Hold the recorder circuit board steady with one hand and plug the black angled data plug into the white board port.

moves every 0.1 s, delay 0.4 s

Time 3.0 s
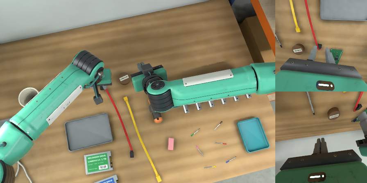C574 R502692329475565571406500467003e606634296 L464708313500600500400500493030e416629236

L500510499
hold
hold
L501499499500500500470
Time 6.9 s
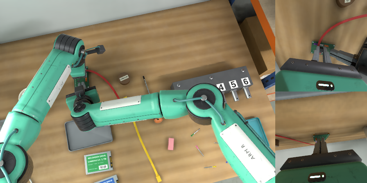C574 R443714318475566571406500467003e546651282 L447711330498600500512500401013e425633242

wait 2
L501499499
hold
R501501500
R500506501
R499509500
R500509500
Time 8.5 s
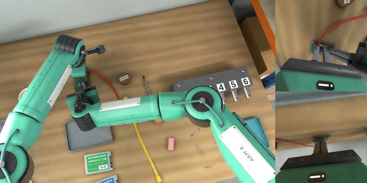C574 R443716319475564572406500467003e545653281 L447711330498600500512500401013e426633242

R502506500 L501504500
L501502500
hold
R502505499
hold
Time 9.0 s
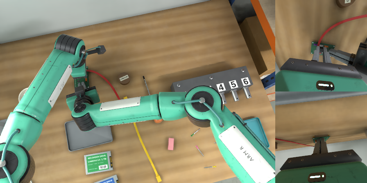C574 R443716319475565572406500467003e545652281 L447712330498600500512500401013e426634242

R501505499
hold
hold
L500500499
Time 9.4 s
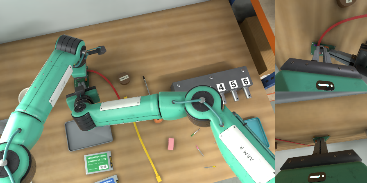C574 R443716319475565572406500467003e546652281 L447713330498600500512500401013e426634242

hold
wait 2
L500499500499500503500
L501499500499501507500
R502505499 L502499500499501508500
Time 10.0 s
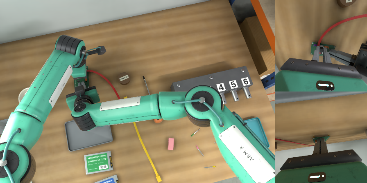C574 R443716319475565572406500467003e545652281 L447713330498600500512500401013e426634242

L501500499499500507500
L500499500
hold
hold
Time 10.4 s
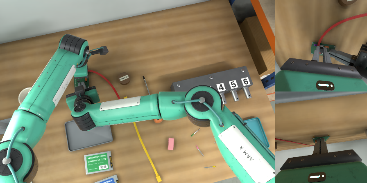C574 R443716319475565572406500467003e545652281 L447713330493600499511500401013e428634243

hold
hold
L501500499
hold
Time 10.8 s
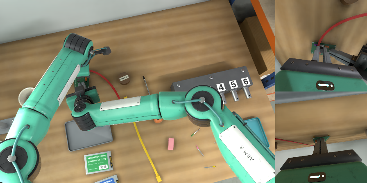C574 R443716319475565572406500467003e545652281 L447713330487599498511500401013e430633244

L501500499
hold
L500500499
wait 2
L501503499
L500507499
R502506499 L500509499
L500511499
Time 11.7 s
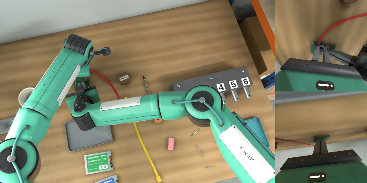C574 R443716319475565572406500467003e545652281 L447713330487599498511500401013e430633244

L500513500
L500513499
R500507500 L500511499
L500512499500500500500
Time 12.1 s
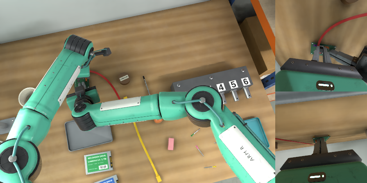C574 R443716319475565572406500467003e545652281 L447714330487599499511500401013e430634244

L500513499
hold
hold
L500508499
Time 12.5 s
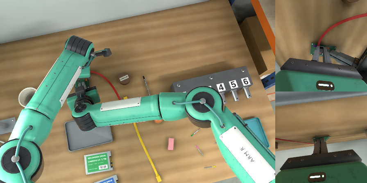C574 R443716319475565572406500467003e545653281 L447715330487599499511500401013e431635245

L500503499
L500501499
R502506499 L500499499
hold
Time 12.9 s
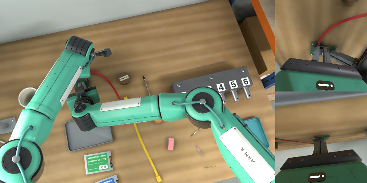C574 R443716319475565572406500467003e545653281 L447715330486599499511500401013e431635245

R502505499
hold
hold
hold
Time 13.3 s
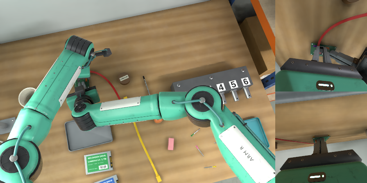C574 R443716319475565572406500467003e545652281 L447715330487599499511500401013e430634244

hold
L500498500
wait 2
L501499499500500500510
hold
L501500499
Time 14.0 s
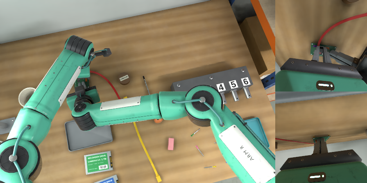C574 R443716319475565572406500467003e546652281 L447715330487599498511500401013e430634244

R501504499 L501498499
R501499499 L501489499
R501492499 L500477499
R501485500 L501464496
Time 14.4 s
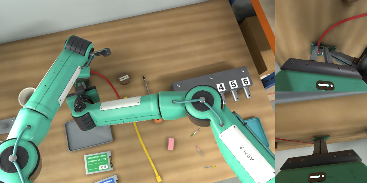C574 R443716319475565572406500467003e546652281 L447715330487599498511500401023e430634244

R502480498 L503457491
R505474493 L504458488
R507468489 L504465487
R511470483 L503474489
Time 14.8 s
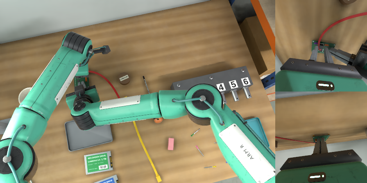C574 R443715319475566571406500467003e546651282 L447709330487599498511500401023e429631244

R514474477 L502483493
R515479478 L501491496
R512483481
R509487486e506497503
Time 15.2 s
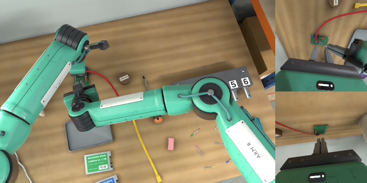C574 R445703316475566571406500467003e548645284 L448692325487599499511500401023e423621240

R507490490e505501502
R504495494e503500501
hold
hold
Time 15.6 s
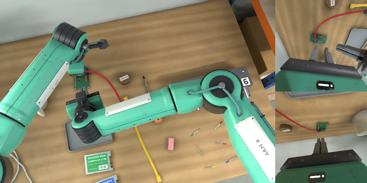C574 R450695307475566571406500467003e553639287 L448689324487599498511500401023e421618239

hold
hold
hold
R501500499
L502498499
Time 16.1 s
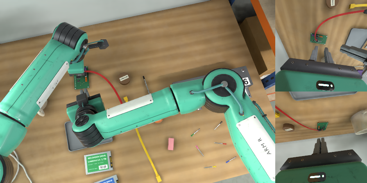C574 R452693305475566571406500467003e554639288 L448689324487599498511500401023e421618239

hold
R501499499
hold
hold
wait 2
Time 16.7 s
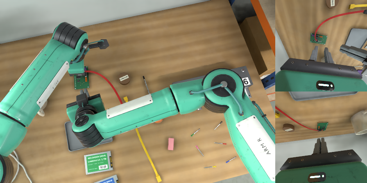C574 R452693305475566571406500467003e554639288 L448689324487599498511500401023e421618239

hold
hold
hold
hold
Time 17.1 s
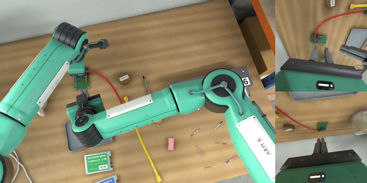C574 R452693305475566571406500467003e554639288 L448689324487599498511500401023e421618239

hold
hold
hold
hold
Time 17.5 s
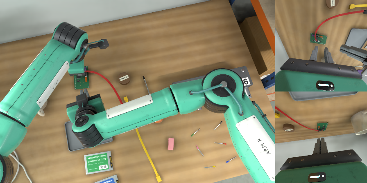C574 R452693305475566571406500467003e554639288 L448689324487599498511500401023e421618239

done
